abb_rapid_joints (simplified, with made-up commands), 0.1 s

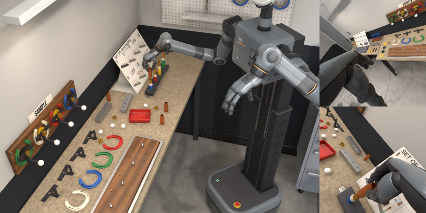R joints -9 23 31 109 29 -73 -4, 436 -560 1048, 3 -1 -100, 95 -31 4, 14, tips 16 31 123, 25 61 125, 6 61 125, -14 43 56. L joints 14 84 27 123 86 -97 34, 473 381 1430, 0 0 -100, -100 0 0, 96, tips 17 13 122, 29 -106 123, 6 -107 125, -18 -107 121. Torso joints 857. Base. Camera 1218 1259 2318, -33 -71 -63, -90 44 -3
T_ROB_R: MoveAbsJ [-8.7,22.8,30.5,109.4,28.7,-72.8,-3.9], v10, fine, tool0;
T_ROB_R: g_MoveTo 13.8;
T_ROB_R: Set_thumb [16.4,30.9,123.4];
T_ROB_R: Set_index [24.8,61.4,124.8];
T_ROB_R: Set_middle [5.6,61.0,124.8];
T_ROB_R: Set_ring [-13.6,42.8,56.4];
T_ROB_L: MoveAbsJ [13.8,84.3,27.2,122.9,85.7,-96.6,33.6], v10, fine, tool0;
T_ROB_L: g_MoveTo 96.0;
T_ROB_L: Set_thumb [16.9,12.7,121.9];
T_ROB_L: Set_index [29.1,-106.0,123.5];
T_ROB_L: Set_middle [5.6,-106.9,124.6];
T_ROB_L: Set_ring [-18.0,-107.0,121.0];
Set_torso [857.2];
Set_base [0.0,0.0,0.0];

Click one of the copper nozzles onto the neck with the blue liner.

T_ROB_R: MoveAbsJ [-8.9,22.3,30.1,108.5,28.3,-71.5,-4.3], v60, fine, tool0;
T_ROB_R: g_MoveTo 0.3;
T_ROB_R: Set_thumb [19.6,51.8,116.4];
T_ROB_R: Set_index [23.8,50.2,121.0];
T_ROB_R: Set_middle [5.6,51.5,120.4];
T_ROB_R: Set_ring [-13.3,42.1,56.8];
T_ROB_L: MoveAbsJ [13.7,84.3,27.3,122.8,85.7,-96.6,33.6], v10, fine, tool0;
